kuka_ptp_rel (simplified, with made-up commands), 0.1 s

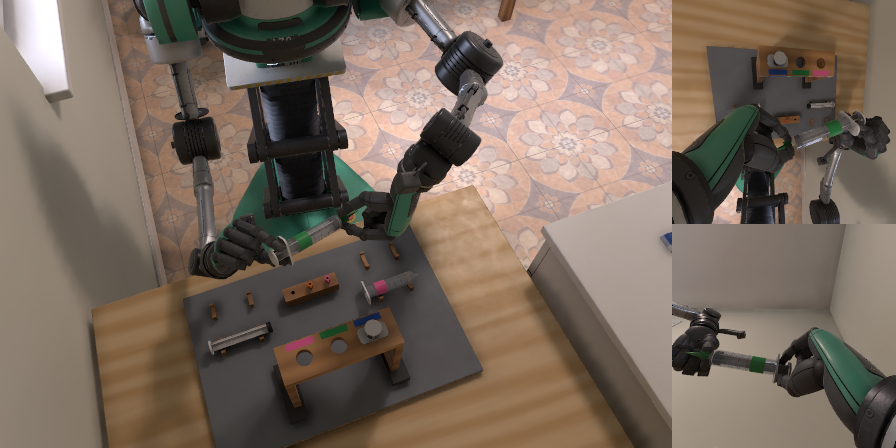R joints 38 0 -4 71 149 -57 -120, 634 -65 290, 60 75 27, -18 -19 96, 3, tips 12 35 124, 17 62 125, 7 45 63, -10 43 56, -21 38 54. L joints 86 25 -49 68 89 -97 84, 583 49 278, -41 -78 -48, -60 -17 78, 0, tips 17 -37 123, 21 -56 125, 6 -44 66, -9 -40 58, -21 -41 53. Torso joints 231. Base. Camera 1027 -22 1000, -52 6 -85, 17 98 -3

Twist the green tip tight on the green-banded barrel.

R: PTP_REL {A1 -0.70, A2 0.41, A3 -0.36, A4 1.62, A5 -0.52, A6 1.77, A7 0.86}
R: GRIP(0.0)
L: PTP_REL {A1 0.27, A2 2.09, A3 -1.60, A4 5.53, A5 -3.49, A6 2.45, A7 2.30}
L: GRIP(0.2)
